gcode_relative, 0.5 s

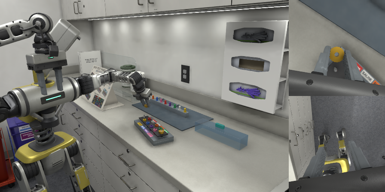R 369 -135 406, 0 0 -100, 0 -100 0, 47. L 223 530 118, -3 45 -89, 100 6 0, 26. Base. Camera 1080 -510 610, -61 73 -31, 77 63 -4

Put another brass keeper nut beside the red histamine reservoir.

T2 G91 G1 X10.2 Y-36.9 Z-15.0 A-0.1 B-0.1 C2.1 S0.0
